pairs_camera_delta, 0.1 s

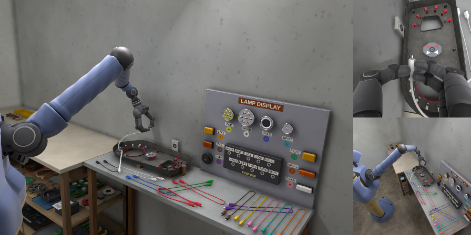R -179 81 2037, 39 90 17, -64 40 -66, 4, tips 0 -15 159, 15 13 160, -15 12 160. Base. Camera 832, 4 -96 -28

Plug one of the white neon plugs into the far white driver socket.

position x=+11 y=+26 z=+7 rotation rx=+2.3 ry=+8.0 rz=+4.1 grip=-4 thumb thumb_x=+0 thumb_y=+16 thumb_z=-9 index index_x=+0 index_y=-16 index_z=-10 middle middle_x=+0 middle_y=-14 middle_z=-9
